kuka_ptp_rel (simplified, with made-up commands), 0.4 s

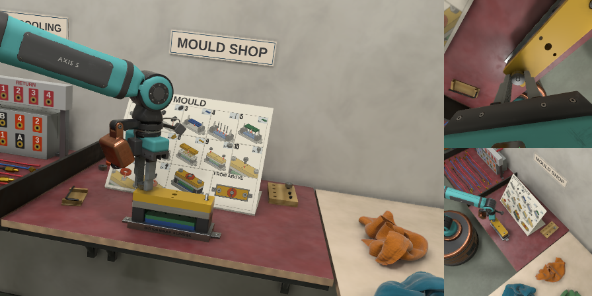R joints 28 -4 110 0 74 167, 543 -253 106, 0 0 -100, -25 -97 0, 27. Base. Camera -195 -816 444, 87 43 -24, 47 -88 11

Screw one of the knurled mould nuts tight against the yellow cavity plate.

PTP_REL {A1 -0.02, A2 0.02, A3 -0.01, A4 -0.04, A5 0.03, A6 0.07}
GRIP(41.7)
